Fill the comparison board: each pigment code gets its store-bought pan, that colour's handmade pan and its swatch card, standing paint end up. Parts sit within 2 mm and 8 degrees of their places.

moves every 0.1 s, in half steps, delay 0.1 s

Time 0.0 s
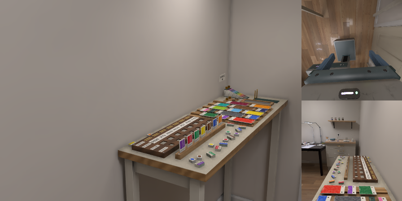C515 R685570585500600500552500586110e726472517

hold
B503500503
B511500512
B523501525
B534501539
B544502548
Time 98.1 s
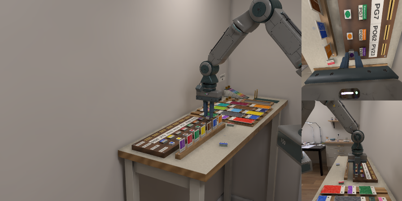C515 R562620617500600500418500558017e608499573

hold
hold
R500500500
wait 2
R500504500
R500508497
R500510497
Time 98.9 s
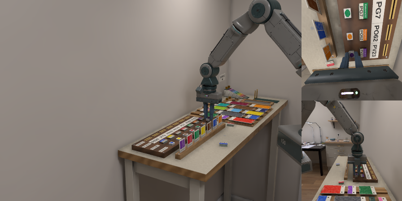C515 R563622616500600500419500558017e607499573

R500510500
R500508500
R500506500
hold
hold
R500502500500500500515
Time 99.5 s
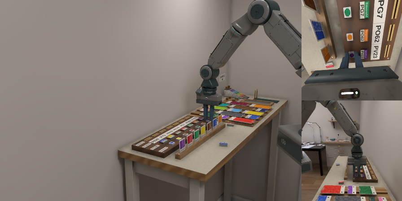C515 R563624616500600500419500558017e606501574

hold
hold
hold
R499496498
R500486497500502500500
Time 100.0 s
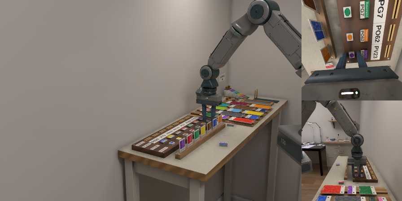C515 R563624616500600500419500558032e606501574

R495466484498514501500
R490440460497536502500
R480432430496560505500
R472444403495584506500
R467464390494598509500
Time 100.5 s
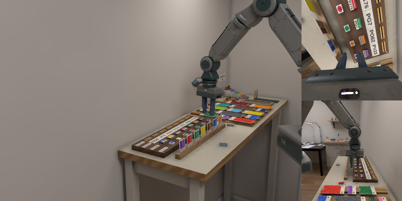C515 R560612606497600499442499581032e608493565

R466484388496602511500
R466496388497604512500
R467500390498604511500
R471500402502594509500
R476500422503574508500
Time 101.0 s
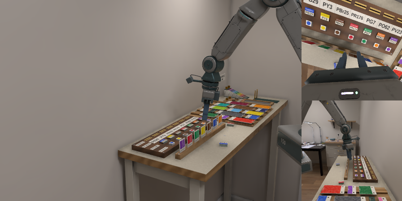C515 R551609576487599505531500595032e607484542

R484506449502550506500
R492512476500524503500
R498514494
R500508500
R502502499500500500500
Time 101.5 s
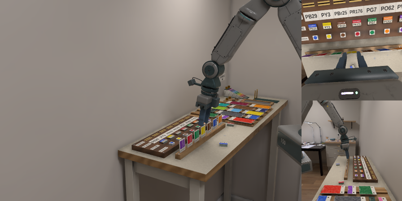C515 R548611567486598510558500581032e603484531

hold
hold
hold
R500502500500500500515
R500504500
R500512500
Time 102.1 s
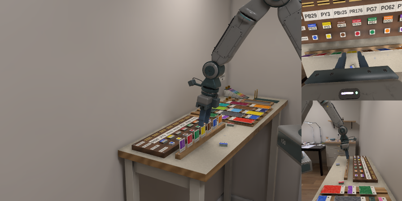C515 R548611567486598510558500581047e603484531

R500520500
R500522500
R500520500
R500512500
R500506500
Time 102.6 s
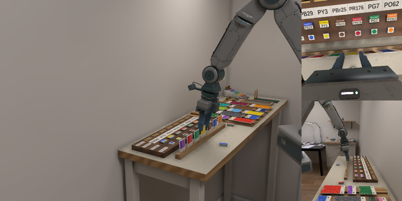C515 R548616567486598510558500581047e600486533

hold
hold
hold
R500500500500500500490
hold
hold
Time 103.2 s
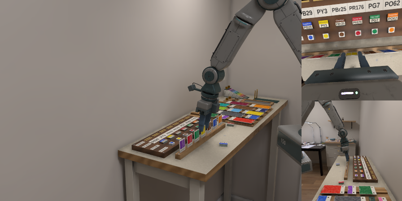C515 R548616567486598510558500581040e599486533

hold
R500494500500500500496
R500482500
R500466500
R497452502
R479456508
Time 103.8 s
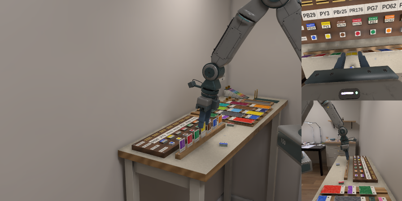C515 R548611567486598510558500581040e602485532

R446474518
R410492523500500500500
R379500519501500502500
R361500512502500503500
R356500509
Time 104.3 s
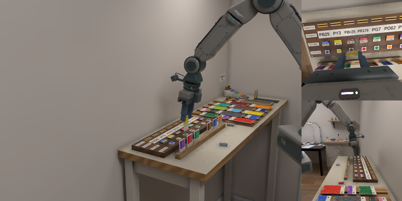C515 R527606571486598511558500581040e595489531

R370500513501500504500
R394500522
R430502523502500503500
R465506514
R489512506
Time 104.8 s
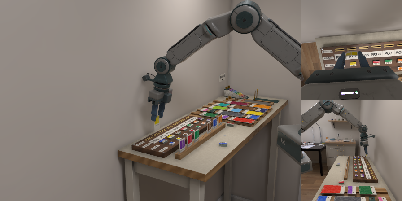C515 R499607575484598512558500582040e578504534

R498520501
R500522500
R500512500
hold
hold
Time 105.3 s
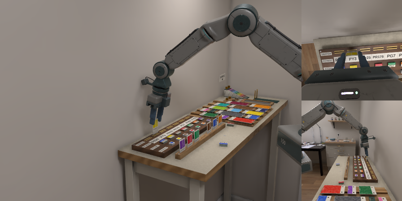C515 R499611575483598512558500581040e576507534

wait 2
R502502499
R503504500500500503500
R503506500
R501508502
R500510500
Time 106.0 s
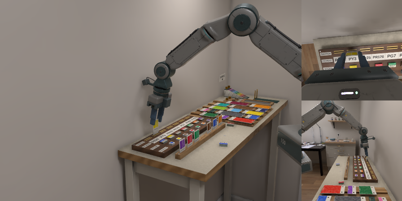C515 R499611575482598512558500581040e576506535

R499512498
R500510500
R500512500
R500512500
R500512500
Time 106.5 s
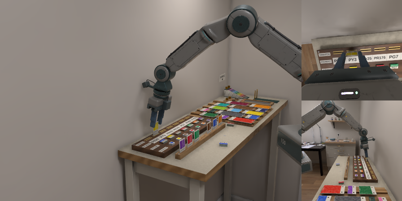C515 R499614575482598512558501582040e575507535

R500510500
R500506500
hold
R500502500
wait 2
R500502500500500500510
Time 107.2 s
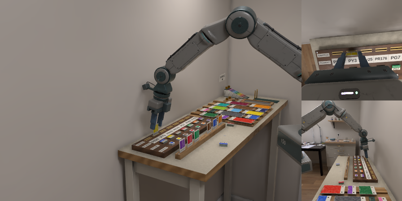C515 R499616575482598512558500581040e574508535

R500502500500500500508
hold
hold
R500494500
R500482500
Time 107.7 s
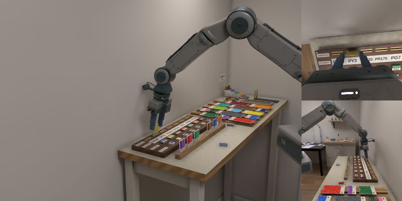C515 R499616575482598512558500581048e574509535

R510468493
R526456478
R551458454499500498500
R574474426
R588492404499498496500
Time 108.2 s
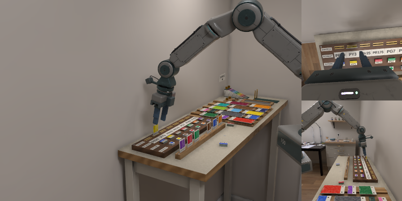C515 R504608571482598512558501581048e580501531

R593500394498498494500
R590502404
R579504422498500497500
R557510447
R528520474
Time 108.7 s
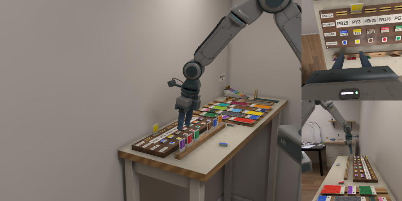C515 R527607546485598510557500582048e595488519

R510520493
hold
R500502500
hold
hold
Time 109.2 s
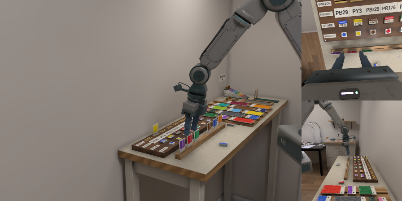C515 R531611543485598510557500582048e596487518

hold
hold
R498510501
R498520501
R497524500
R499522498
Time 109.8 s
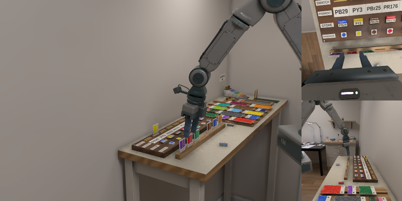C515 R531613543486598510557500582048e594488518

R500514500
R501508502
R500502500
hold
hold
hold
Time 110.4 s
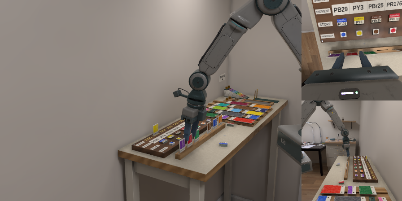C515 R531616543485598510557500582048e592490518

R500500500500500500489
hold
hold
hold
R500496500
R501492502500500500496
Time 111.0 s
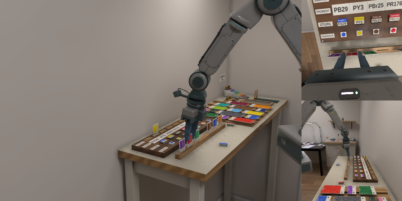C515 R531616543486598510557500582040e592490518

R501482502
R500468500
R492462509
R479466526
R472478559
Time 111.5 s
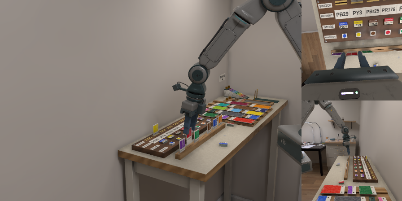C515 R530609544485598510557500582040e596487518

R468490597
R473498626501500502500
R477500638502500503500
R479500638502502503500
R478500637502502503500
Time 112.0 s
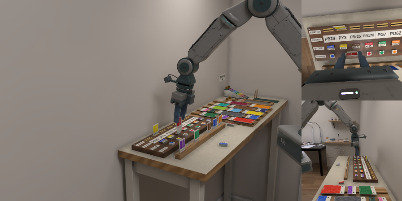C515 R523607573485598511557500582040e591492531

R475500622502500503500
R467500595502500503500
R470502560
R482510526
R493514508
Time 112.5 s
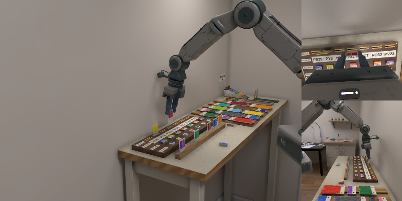C515 R515608598483598512558500581040e585501546

R499516498
R499510498
R500506500
hold
hold
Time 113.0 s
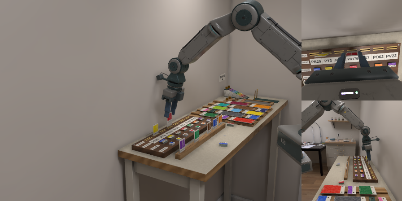C515 R515611598483598512558500581040e583503547

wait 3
R502504499501498502500
R502506499
R501508502
R501510502
R500512500
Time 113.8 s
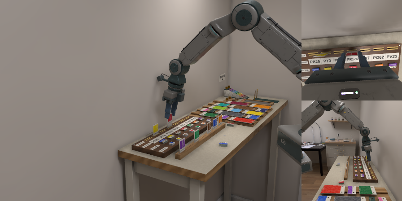C515 R515612598482598513557500582040e583503548

R500512500
R500514500
R500514500
R500510500
R500510500
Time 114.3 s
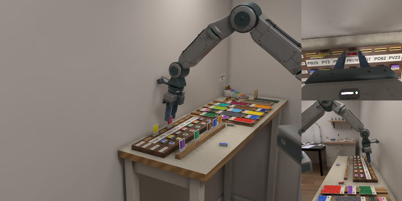C515 R515615598482598513557500582040e582504549

hold
R500504500
hold
hold
R500500500
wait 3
R500500500500500500510
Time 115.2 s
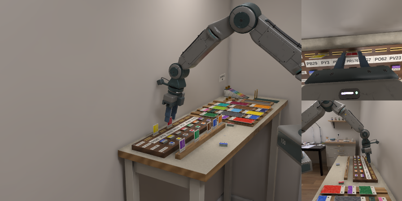C515 R515616598482598513557500582040e582505549

R500500500500500500508
hold
hold
R500498500
R500488500
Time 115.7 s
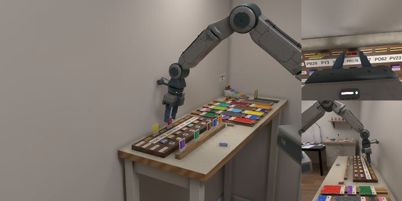C515 R515616598482598513557500582048e582505549

R505476496
R524460485
R549454473499500498500
R586468458498500497500
R614488449498500497500
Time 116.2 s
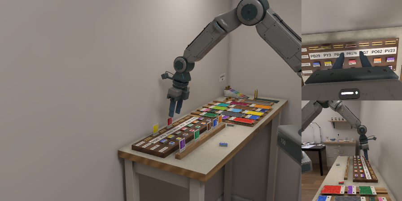C515 R522608594483598512557500582048e587498546

R628498443498500497500
R626500445498500497500
R607504452496500495500
R580508460
R545518476
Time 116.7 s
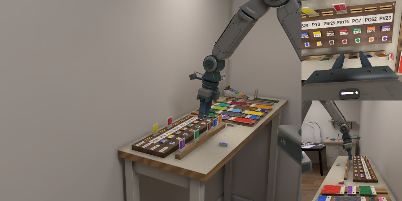C515 R553608581485598510557500582048e606484539

R517522490
hold
hold
R500500500
hold
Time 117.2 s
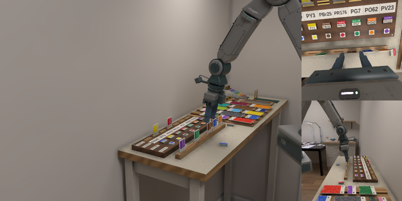C515 R557611579486598510557500582048e607483539

hold
hold
R500502500
R500510500
R498518501
R498522501
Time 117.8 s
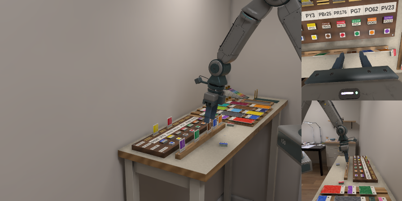C515 R556612579486598510557500582048e606483539

R500522500
R500516500
R500508500500502500500
hold
hold
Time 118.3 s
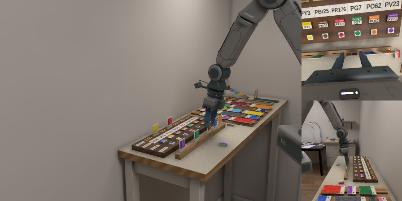C515 R556616579486599510558500582048e603486541

R500500500
hold
R500500500500500500489
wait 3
R500498500500500500496
R500488500
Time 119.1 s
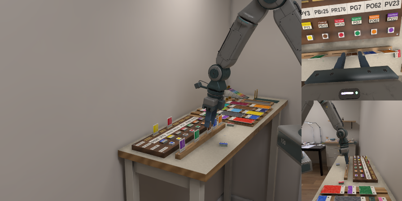C515 R556616579486599510558500581040e603486541

R500474500
R498454501
R492444503
R464456512
R428478521
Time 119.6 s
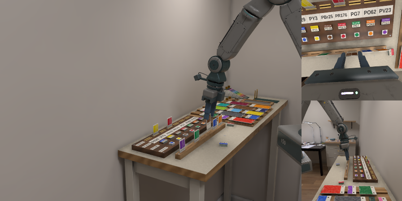C515 R555606579486598510558500581040e608482537

R390496520501500502500
R368500512502500503500
R359500506
R362500509502500503500
R380500518502500503500
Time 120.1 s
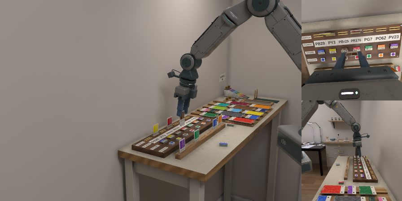C515 R524605583485598511558500581040e593491538

R408500522
R448508517
R479520508
R497526502
R500526500501500502500
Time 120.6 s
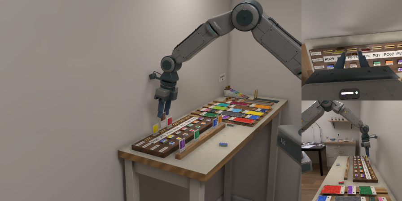C515 R507608587484598512558500581040e581503541

R500518500
hold
hold
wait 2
R500502500
R498504501501500502500
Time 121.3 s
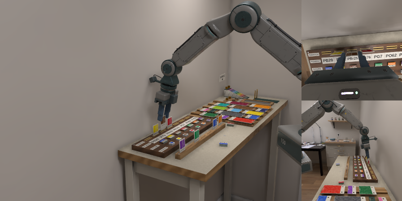C515 R507611587483598512558500581040e580504541

R498506501502500503500
R500508500
R500510500
R500510500
R500510500
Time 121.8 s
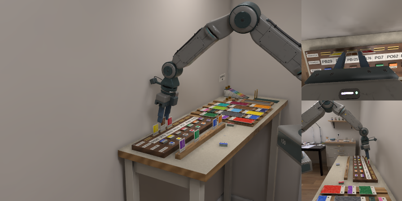C515 R507613587482597513558500581040e579504541

R500512500
R500512500
R500512500
R500510500
R500508500
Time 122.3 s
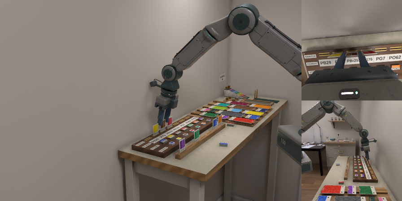C515 R507616587482597513558500581040e578506542

hold
hold
R500502500500500500510
R500502500500500500508
hold
hold
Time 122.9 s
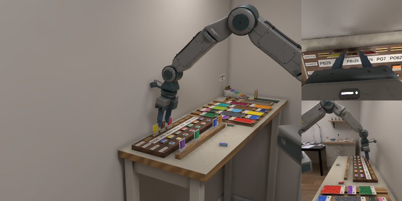C515 R507617587482597513558500581050e578506542

R501496502
R500488500
R503476498
R508466494
R522468483
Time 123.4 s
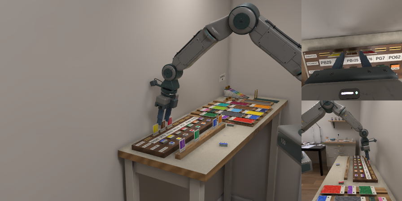C515 R507614587482597513558500581048e579505541

R544480459499500498500
R566494435498500497500
R580498417498500497500
R585500410498500497500
R587500409496500495500
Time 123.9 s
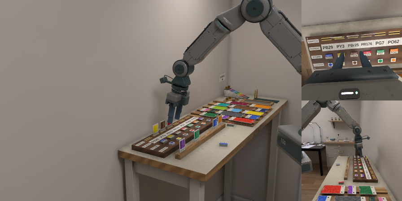C515 R520610574483598512558500581048e588494534

R581500418
R566500438498500497500
R544502459
R521508482
R506508495499500498500
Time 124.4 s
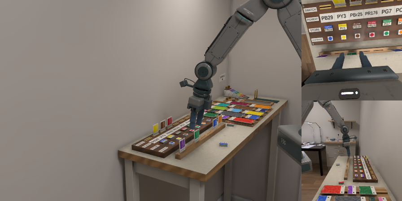C515 R539610556485598510558500581048e600485525

hold
R500502500
hold
R500500500
hold
hold
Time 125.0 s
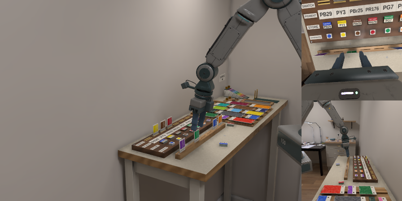C515 R540611555486598510558500581048e600485525

R500508500
R500518500
R500524500
R500524500
R500516500
R500508500
